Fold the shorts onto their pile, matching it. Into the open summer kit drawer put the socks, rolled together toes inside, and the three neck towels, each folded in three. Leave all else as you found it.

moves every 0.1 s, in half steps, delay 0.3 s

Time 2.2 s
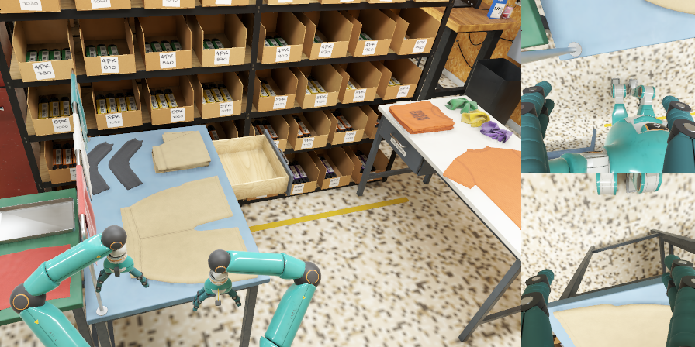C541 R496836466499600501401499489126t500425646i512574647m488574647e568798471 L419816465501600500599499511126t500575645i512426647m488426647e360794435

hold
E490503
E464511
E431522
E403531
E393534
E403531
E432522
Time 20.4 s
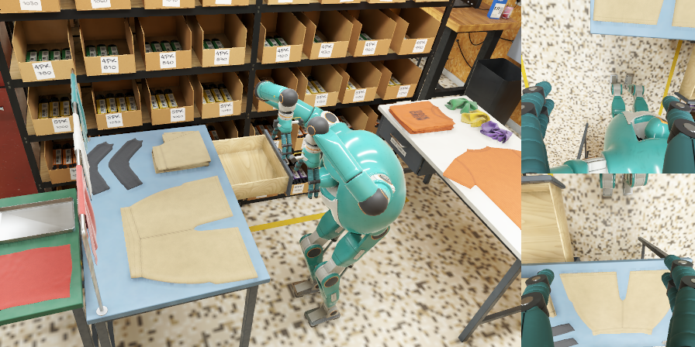C541 R549780625498600499533500406126t500425646i512574647m488574647e532755690 L567761550498600500467499594126t500575645i512426647m488426647e616740507

R499474498e523468508 L498474499e511464511
R498486499499500498500e520480505 L495488497501500498500e511472510
R496496499501500498500e508498500 L493498498501500498500e504486507
R493504498501500498500e499510496 L493506498
L496504499499500498500
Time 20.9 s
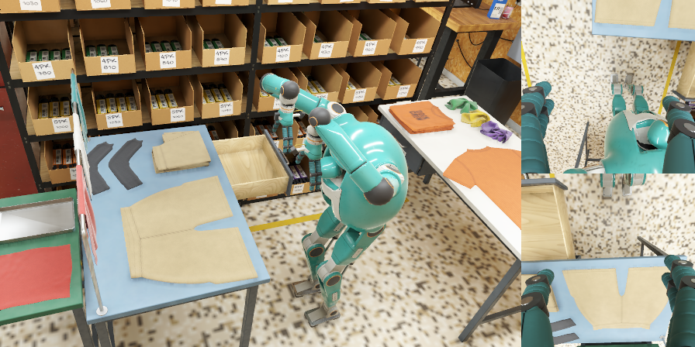C541 R549773625498600499533499406126t500425646i512574647m488574647e537746692 L566753550498600500467499595126t500575645i512426647m488426647e618731509

hold
L504494501
hold
E507504
E528517
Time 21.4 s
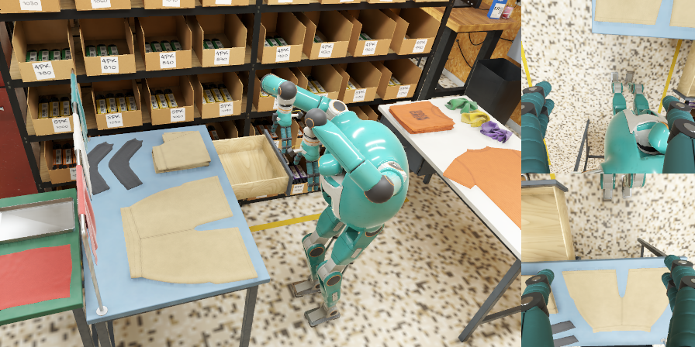C541 R548774625500600500533500406126t500425646i512574647m488574647e537748691 L565754550500600500467500594126t500575645i512426647m488426647e618731510

E554534
E572545
E568543
E546528
R500500500
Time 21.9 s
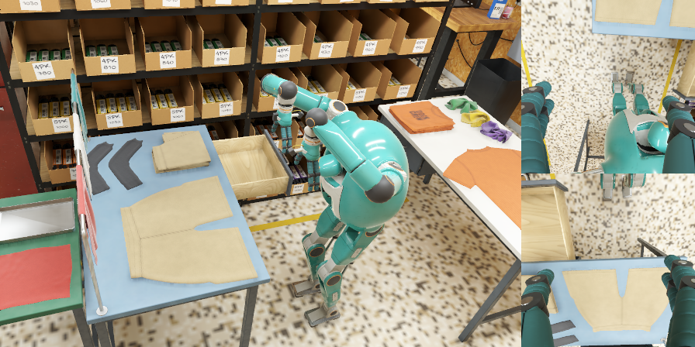C541 R548773625500600499533500406126t500425646i512574647m488574647e537748691 L565754550500600500467500594126t500575645i512426647m488426647e618731510

hold
hold
hold
hold
hold
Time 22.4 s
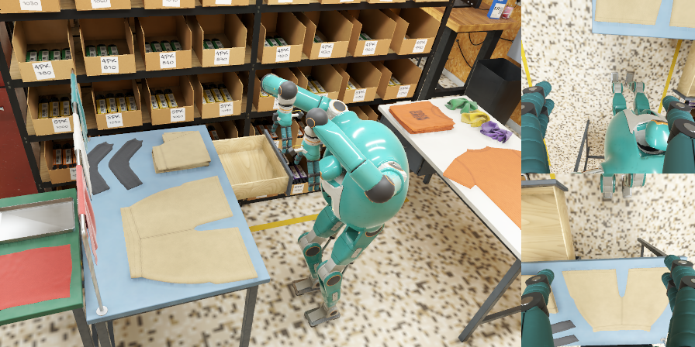C541 R548773625500600499533500406126t500425646i512574647m488574647e537748691 L565754550500600500467500594126t500575645i512426647m488426647e618731510

hold
B502503496
B505509489
B509514480
B512519473
B515524468
B517528463
B519531458
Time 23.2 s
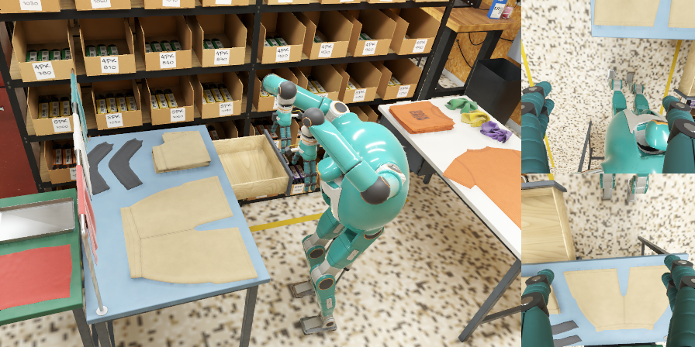C541 R546773624499600499528500404126t500425646i512574647m488574647e539748691 L560754548500600500472500596126t500575645i512426647m488426647e610731505

B521533454
B523534451
B524535450
B523535451
B522534453
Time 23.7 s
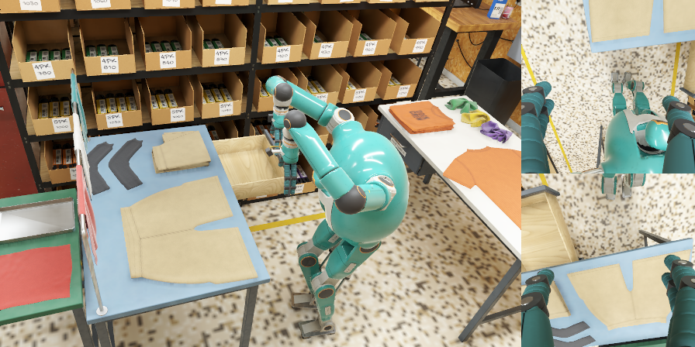C541 R542773619499600499512500401126t500425646i512574647m488574647e545748687 L543754543500600500488500599126t500575645i512426647m488426647e586731492

B521532455
B519529459
B516526464
B514522469
B511518475
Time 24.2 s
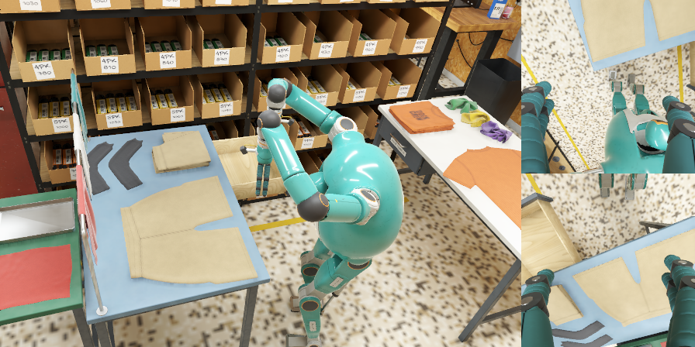C541 R535773616499600500495500400126t500425646i512574647m488574647e550748682 L523754540500600501505499600126t500575645i512426647m488426647e557731483

B508512483
B504507491
hold
B500500499
B501501498
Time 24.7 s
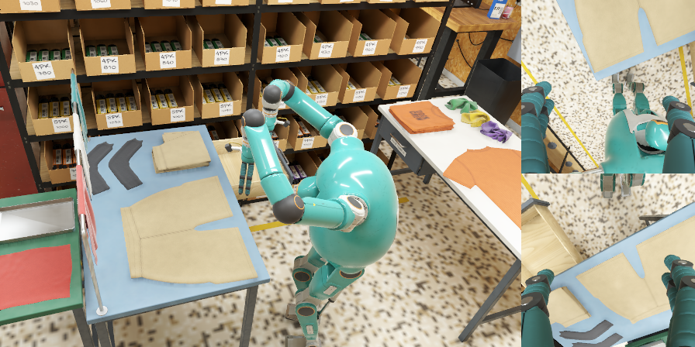C541 R532773615499600500486500401126t500425646i512574647m488574647e553748680 L514754540500600501514499599126t500575645i512426647m488426647e543731481

R500500500 B501502497
B502504496
B502504495
B503505494
B503505493
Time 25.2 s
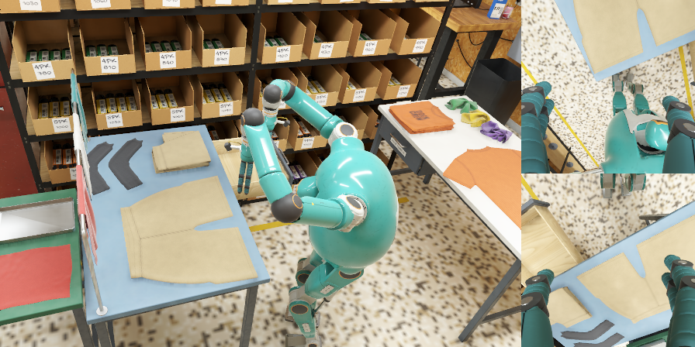C541 R532773615499600500486500401126t500425646i512574647m488574647e553748680 L513754541500600500514500599126t500575645i512426647m488426647e542731481

B504506492
B504507491
B504507490
B505508489
B505508489
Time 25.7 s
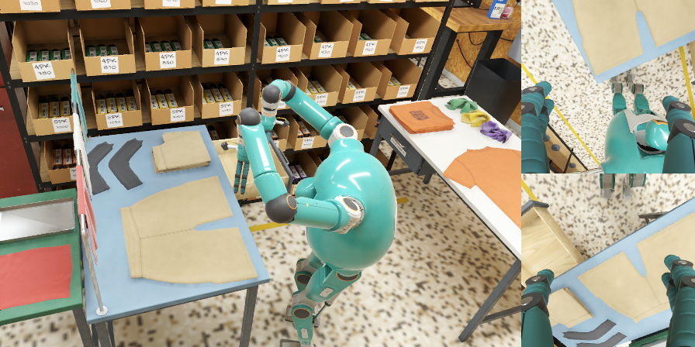C541 R531773615499600500483500401126t500425646i512574647m488574647e554748679 L511754541500600500517500599126t500575645i512426647m488426647e538731481

B505508489
B505509488
B505509487
B506509487
B506509488
